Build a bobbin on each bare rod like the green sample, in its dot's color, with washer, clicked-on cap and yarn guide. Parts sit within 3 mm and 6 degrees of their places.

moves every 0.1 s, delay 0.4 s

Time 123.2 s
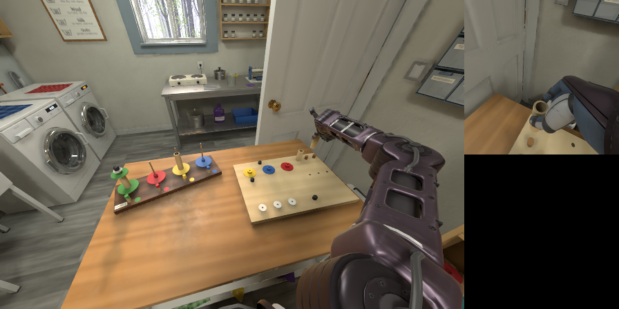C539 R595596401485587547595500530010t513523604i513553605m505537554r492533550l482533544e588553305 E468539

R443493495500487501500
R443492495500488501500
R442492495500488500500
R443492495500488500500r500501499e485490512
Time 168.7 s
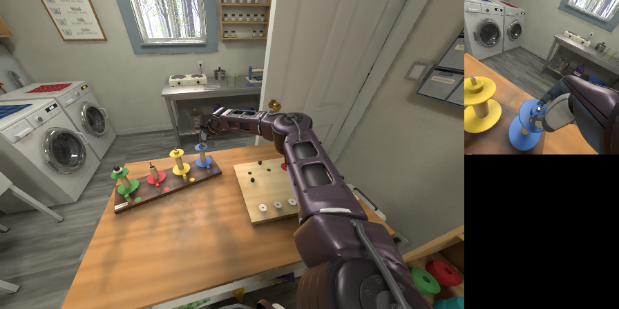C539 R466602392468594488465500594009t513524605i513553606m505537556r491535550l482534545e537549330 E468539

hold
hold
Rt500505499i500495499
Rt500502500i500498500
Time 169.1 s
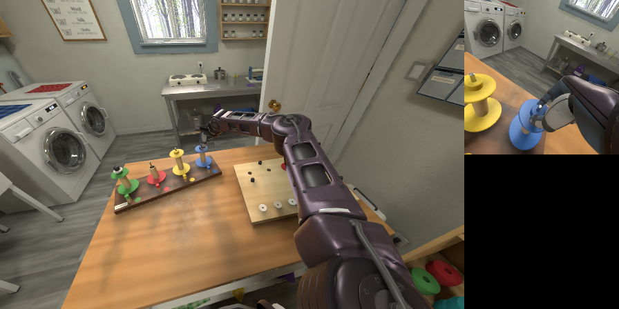C539 R466603392468594488465500594009t513524605i513553606m505537556r491535550l482534545e536550330 E468539

Rt500499500i500501500
Rt500497500i500503500
Rt500495500i500505500
hold
Rt500499500m500500502r500500502l500500501
hold
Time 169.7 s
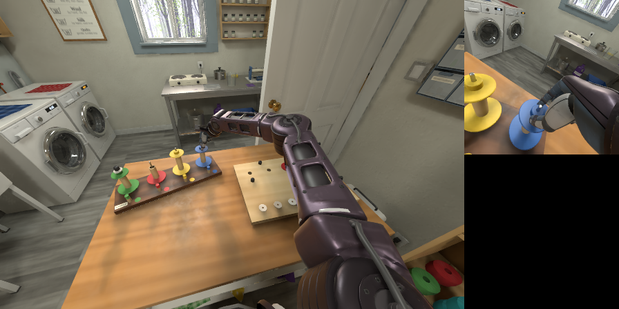C539 R466603392468594488465500594011t513523605i513555606m505537556r491535550l482534545e536550330 E468539

Rl500500501
hold
hold
hold
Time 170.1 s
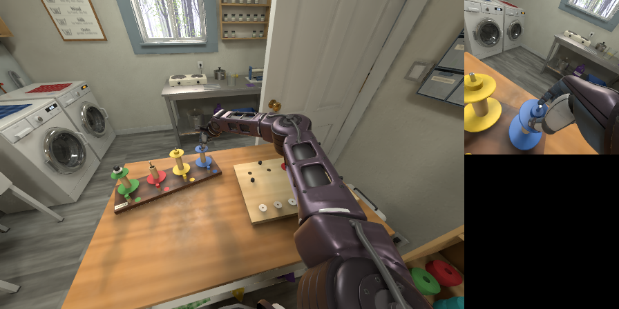C539 R466603392468594488465500594016t513520605i513559606m505537558r491534551l482534546e537550330 E468539

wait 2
R501499498t500497500i500503499m500500501r500500501l500500501
R507495498500501500500m500500502r500500502l501499502
R516492497500504500500l501499502
R531494496500508500500i500501500m500500503r500500502l501499502e529489495
R545501494500511500500e538490493
R553506494500513500500m500500502r500500501l500500501
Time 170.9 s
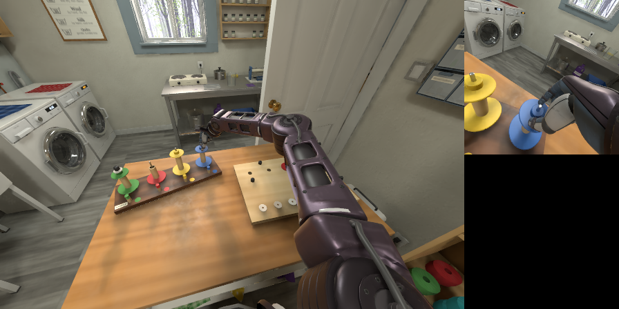C539 R467603391468594488466500594018t513518605i513561605m505537559r491534552l482534547e538549329 E468539

R555509494500514500500r500500501l500500501
R555510494500514499500l500500501
R555511493500514499500
R555510493500513500500
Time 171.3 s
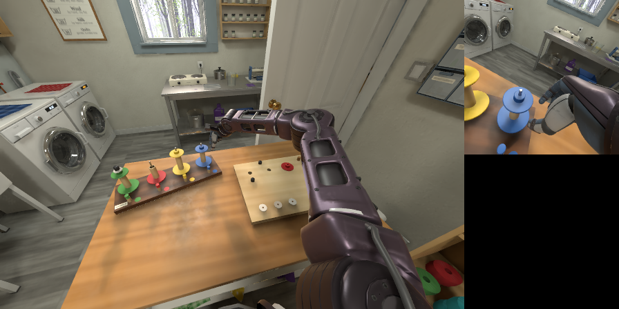C539 R483603390466594493479500598020t513517605i513562605m505537562r492534554l482533549e552545327 E468539

R555511494499514500500
R554511494499514500500e532505480
R555511494500514500500
R555510494500513500500
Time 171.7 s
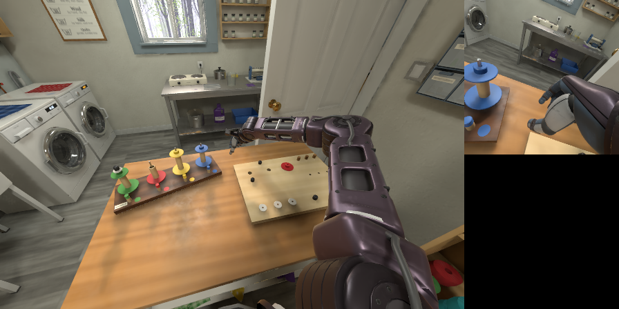C539 R502606389466594499496500600020t513517605i513562605m505537562r492534555l482533550e564547322 E468539

R555510494500514499500
R554510494500514499500
R554511494500514499500
R554511495500514500500
